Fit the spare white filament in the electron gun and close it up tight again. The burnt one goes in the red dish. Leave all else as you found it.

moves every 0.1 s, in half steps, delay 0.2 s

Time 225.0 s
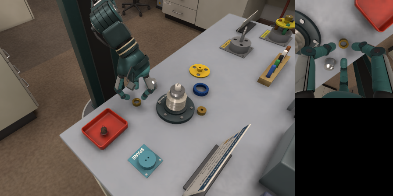C548 R489619362499600501414499552043t500470653i526515652m475515652e461559436

R500500500500498500500
hold
hold
R501512498
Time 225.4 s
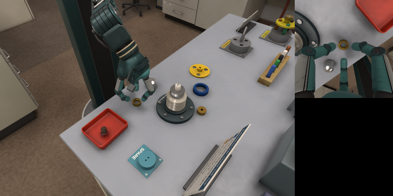C548 R490619362499600501414499551043t500470653i526515652m475515652e461559436

R502526496
R502532496
R501530498
R500522500
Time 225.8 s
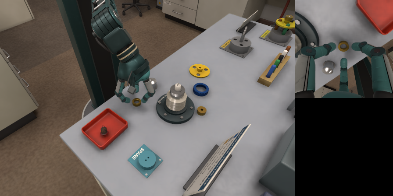C548 R490623362499600501414499551043t500470653i526515652m475515652e462559435

R500516500
hold
hold
hold
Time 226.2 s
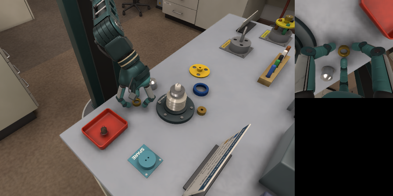C548 R490627362499600501414499551042t500471652i526515652m475515652e462558434

Rt500505500i496498500m504498500
hold
Rt500505500
Rt500505500i496498500m504498500
Rt500505500i496498500m504498500
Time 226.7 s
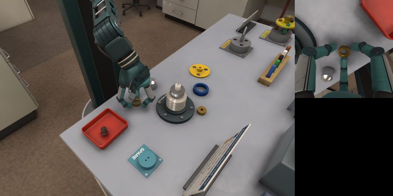C548 R490627362500600500414499551036t500474652i523513652m477513652e462558434

Rt500505500i496498500m504498500
Rt500505500i496498500m504498500
Rt500501500i499499500m500500501
Rt500503498i496498498m504498498
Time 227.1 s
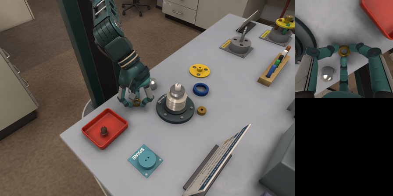C548 R490627362500600500414500551027t500479653i519511653m481511653e462558434

Rt500506497i492495496m508495496
Rt500509496i489494494m511493494
R500502500i490494495
R500492500
R500474500
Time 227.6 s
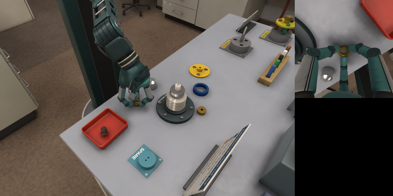C548 R490627362499600500414499551024t500480652i518510652m482510652e462558434

R500452500
R500436500
R500420500
R501404498
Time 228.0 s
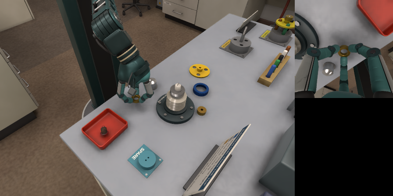C548 R490620362499600500414499551024t500480652i518510652m482510652e462559435

R512400496
R531404493500500500500
R555426488
R581454482
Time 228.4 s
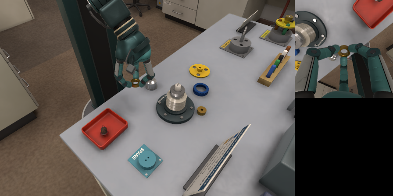C548 R492599361499600500414500551024t500480652i518510652m482510652e463558432

R597482479
R603494480
R592502482
R571508486
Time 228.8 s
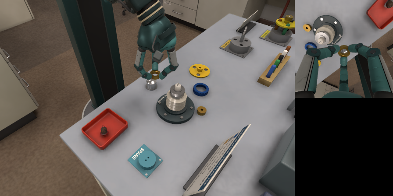C548 R508593358499600500414499551024t500480652i518510652m482510652e468555426

R545516490499500497500
R524522495
R510522498
hold
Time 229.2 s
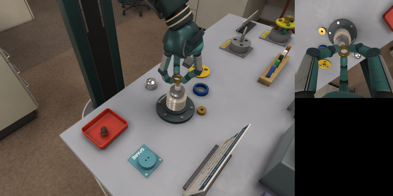C548 R522596355500600500414499551024t500480652i518510652m482510652e476552421

hold
hold
hold
R499504502
R499508502
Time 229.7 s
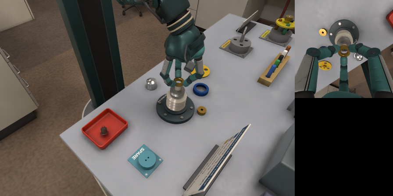C548 R522597355500600500414500551024t500480652i518510652m482510652e476552421

R501510503
R502510501
R500512500
R500512500
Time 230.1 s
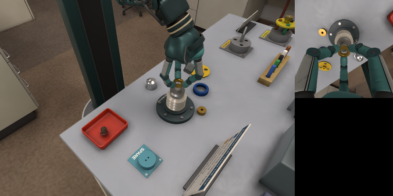C548 R522599355500600500414500551024t500480652i518510652m482510652e476552421

R500510500
R500510500
R500510500
R500510500
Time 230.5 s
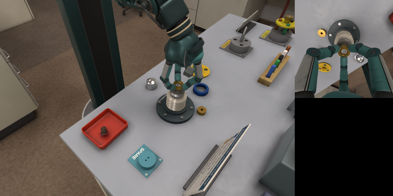C548 R522601355500600500414500551024t500480652i518510652m482510652e476552422

R500510500
R500510500
R500510500
R500512500
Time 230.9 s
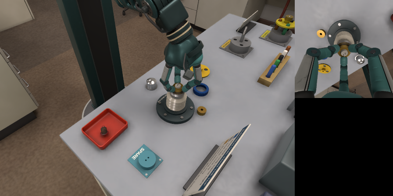C548 R522603355500600500414500551024t500480652i518510652m482510652e476552422

R500512500
hold
hold
R500506500t500504499i495497498m505497498
R500502500t500499500i499500500m501500500
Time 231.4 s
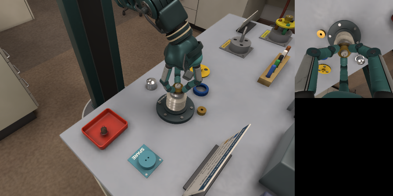C548 R522604355500600500414501551024t500480652i518510651m482510651e476552422

Ri501500500m499500500
R500502500t500498500i501501500m499501500
R500500500t500498500i502501500m498501500
R499492502t500497500i502501500m498501500
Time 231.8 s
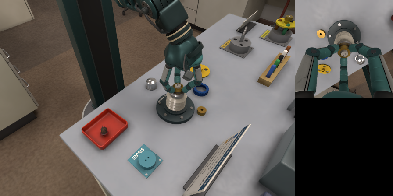C548 R522604355500600500414500551028t500479652i519511652m481511652e476552422

R500478500t500491500i508504500m492504500
R497464503t500490500m492505500
R490450513i507504500
R478448532
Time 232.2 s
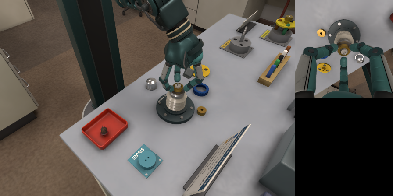C548 R522600355500600500414500551041t500471652i525514652m475514652e476552422

R461466553i502501501
R449492572
R442508582
R443516580
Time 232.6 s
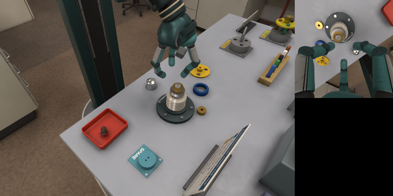C548 R515593365500600500414500551049t500467652i529517652m472516652e471556430

R449536572
R459556559
R474574537
R487580516500498500500
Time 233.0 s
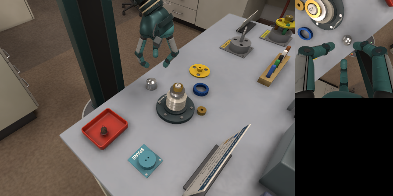C548 R505600380500600500414500551049t500467652i529517653m472516652e462561446

R497566503
R500546500
R500524500
hold
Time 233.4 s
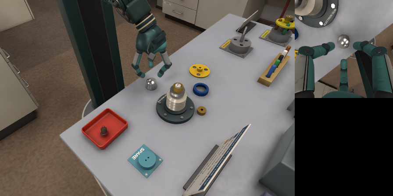C548 R503613382500600500413500550049t500467652i529517653m472516652e460561451

hold
hold
R500516500
R503534499
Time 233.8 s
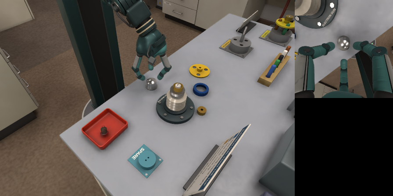C548 R503614382500600500413500550049t500467652i529517653m472516652e459561451

R502542501
R500538500
R500530500
R500520500
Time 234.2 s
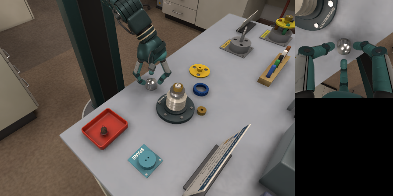C548 R503621382500600500413500550049t500467652i529517653m472516652e459561451

R500510500
hold
hold
R500500500
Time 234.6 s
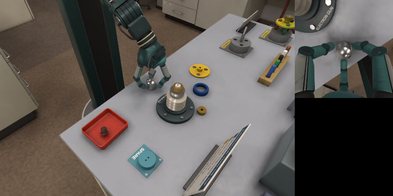C548 R503624382500600500413500550049t500467652i529517653m472516652e460561451

Rt500502501i497498500m501499501
Rt500504501i495497500m503498501
Rt500504500
Rt500506500i495497500m505497500
Rt500506500i495497500m505497500
Rt500505500i495497500m505497500
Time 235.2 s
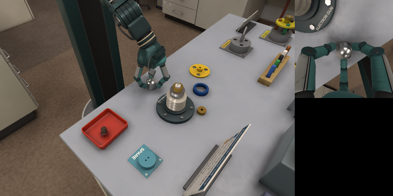C548 R503624382500600500413500550042t500471653i525514653m474515653e459561451

Rt500506500i495497500m505497500
Rt500502499i498499499m502499499
Rt500505498i494497497m506497497
Rt500508496i490494495m510494495
R500498500
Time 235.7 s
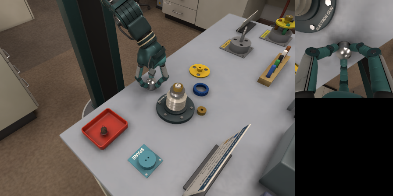C548 R503624382500600500413500550033t500476653i521512653m478513653e459561451

R500482500
R500464500
R500444500
R500432500
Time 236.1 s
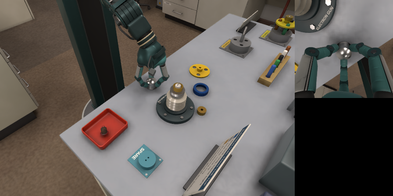C548 R503622382500600500413500550031t500477652i520512652m478512652e459561451

R501416498
R502404496
R510402487
R520410472
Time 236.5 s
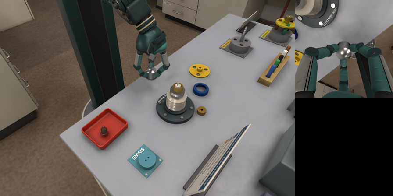C548 R503609382501600499413501550031t500477652i520512652m478512652e460561451

R537436448
R549464429
R558486418502500501500
R558496416
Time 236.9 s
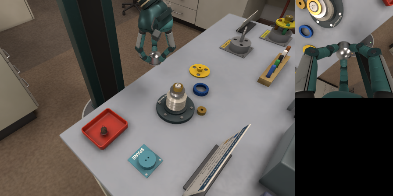C548 R508591375500600499413501550031t500477652i520512652m478512652e467558436

R552502426
R541506441
R525514465
R514520482
